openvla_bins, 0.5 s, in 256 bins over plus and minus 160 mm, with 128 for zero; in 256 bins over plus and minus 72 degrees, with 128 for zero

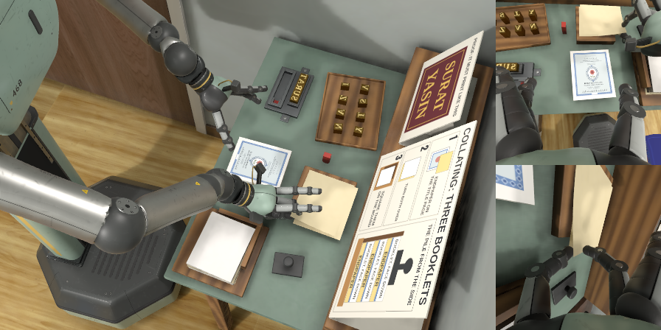R 113 122 1459, 78 33 53, 62 -35 -70, 13, tips 0 -16 145, 23 102 130, 0 14 146, -23 102 129. L -11 -111 1480, 63 59 51, -45 81 -38, 126, tips 0 76 145, 23 -101 131, 0 -74 147, -23 -101 131. Base. Camera 1413, -4 -44 -90

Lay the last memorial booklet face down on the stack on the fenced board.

126 124 124 120 128 107 0 128 133 129 128 131 125 128 126 130 128 131 126 128 128 128 128 128 128 255 128 128 128 128 128 128 128 128 128 128 128 128 128 128 128
